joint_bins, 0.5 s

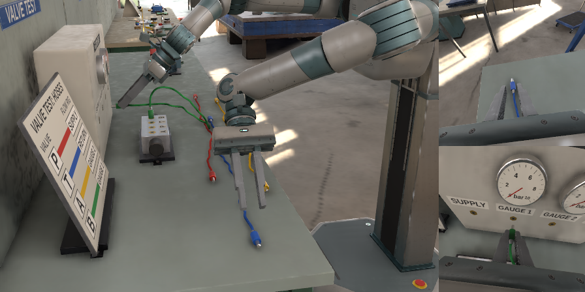R joints 97 1 -115 62 -119 54 -100, 891 34 130, 71 0 -70, 0 -100 0, 15. L joints 100 54 -124 92 -121 93 -48, 620 602 67, 2 71 -71, 100 -2 0, 28. Torso joints 673. Base. Camera 805 1400 526, -14 -92 -38, -99 16 -2

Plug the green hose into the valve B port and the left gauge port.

122 120 131 100 138 121 107 0 128 128 128 128 128 128 128 57 128 128 128 128
